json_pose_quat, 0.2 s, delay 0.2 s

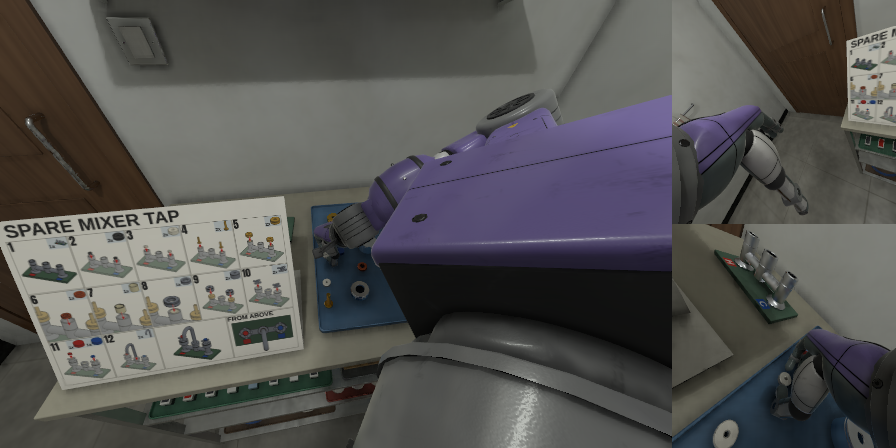R 346 -399 1, 0 0 -100, 86 -51 0, 15, tips 18 26 107, 17 68 108, 7 44 74, -10 40 66. L 401 291 319, 0 0 -100, -100 0 0, 96, tips 15 12 123, 21 -106 124, 4 -106 125, -13 -107 122. Base. Head -60 43. Camera 124 -72 483, 37 -64 -68, -86 -51 0
{"right": {"position": [0.346, -0.399, 0.001], "rotation": [0.002, 0.869, 0.495, -0.001], "gripper": 0.015, "thumb": [0.018, 0.026, 0.107], "index": [0.017, 0.068, 0.108], "middle": [0.007, 0.044, 0.074], "ring": [-0.010, 0.040, 0.066]}, "left": {"position": [0.401, 0.291, 0.319], "rotation": [0.000, 0.707, -0.707, 0.002], "gripper": 0.096, "thumb": [0.015, 0.012, 0.123], "index": [0.021, -0.106, 0.124], "middle": [0.004, -0.106, 0.125], "ring": [-0.013, -0.107, 0.122]}, "base": [0.000, 0.000, 0.000], "head": [-1.038, 0.742]}

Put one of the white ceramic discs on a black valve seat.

{"right": {"gripper": 0.005, "thumb": [0.018, 0.031, 0.107], "index": [0.019, 0.059, 0.108], "ring": [-0.010, 0.040, 0.065]}, "left": {"position": [0.402, 0.291, 0.319]}, "head": [-1.037, 0.742]}
